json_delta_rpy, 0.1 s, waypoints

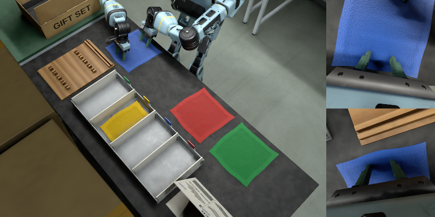R 549 -164 7, 21 -6 -98, -28 -96 0, 54. L 381 -113 8, 40 -12 -91, -27 -96 0, 55. Base. Camera 1370 766 1479, -40 -30 -87, -59 80 0

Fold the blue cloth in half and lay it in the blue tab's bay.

{"right": {"position": {"x": 0.0, "y": -0.1, "z": -3.5}, "rotation": {"roll": 0.5, "pitch": 0.4, "yaw": 0.5}}, "left": {"position": {"x": 0.0, "y": 0.0, "z": -3.1}, "rotation": {"roll": -0.1, "pitch": 0.0, "yaw": 0.4}}, "base": {"forward": 0.4, "left": 0.3, "turn_left": 0.0}}
